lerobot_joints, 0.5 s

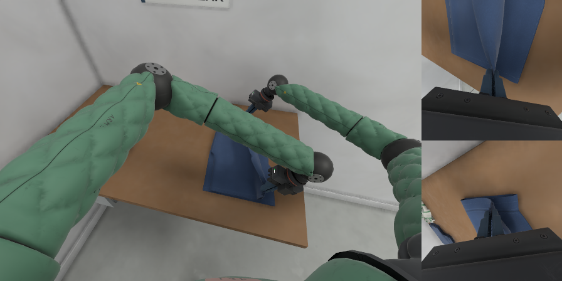R joints 47 50 -52 86 -97 66 -133, 868 -346 859, 21 46 -86, -35 -79 -50, 4. L joints 85 -16 -114 100 82 -99 95, 434 -273 870, 21 45 -87, -36 -79 -50, 3. Torso joints 755. Base. Head -10 48. Camera 142 -22 1512, 65 -11 -75, -17 -98 0
{"right_j1.pos": 46.5, "right_j2.pos": 49.6, "right_j3.pos": -52.1, "right_j4.pos": 86.2, "right_j5.pos": -97.4, "right_j6.pos": 66.5, "right_j7.pos": -132.5, "right_grip.pos": 4, "left_j1.pos": 84.5, "left_j2.pos": -16.1, "left_j3.pos": -114.0, "left_j4.pos": 100.3, "left_j5.pos": 82.1, "left_j6.pos": -98.9, "left_j7.pos": 94.6, "left_grip.pos": 3, "t1.pos": 754.9, "forward.pos": 0.0, "left.pos": 0.0, "turn_left.pos": 0.0, "pan.pos": -10.0, "tilt.pos": 47.9}

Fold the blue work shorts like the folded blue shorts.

{"right_j1.pos": 46.4, "right_j2.pos": 49.7, "right_j3.pos": -52.1, "right_j4.pos": 86.3, "right_j5.pos": -97.3, "right_j6.pos": 66.3, "right_j7.pos": -132.6, "right_grip.pos": 2, "left_j1.pos": 84.4, "left_j2.pos": -16.2, "left_j3.pos": -114.1, "left_j4.pos": 100.2, "left_j5.pos": 82.1, "left_j6.pos": -98.9, "left_j7.pos": 94.6, "left_grip.pos": 0, "t1.pos": 754.8, "forward.pos": 0.0, "left.pos": 0.1, "turn_left.pos": 0.0, "pan.pos": -10.0, "tilt.pos": 47.9}
